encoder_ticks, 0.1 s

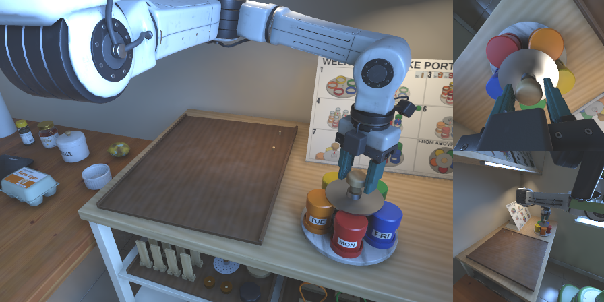R joints 0 87 101 102 -85 -80 112, 600 -347 137, 0 0 -100, 57 82 0, 48. Torso joints 506. Base. Camera 51 -287 531, 79 31 -54, 33 -94 -5
2050,3038,3195,3211,1081,1137,3317,48,506,0,0,2048

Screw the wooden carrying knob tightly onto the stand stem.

2047,3031,3186,3211,1087,1128,3011,48,506,0,0,2048
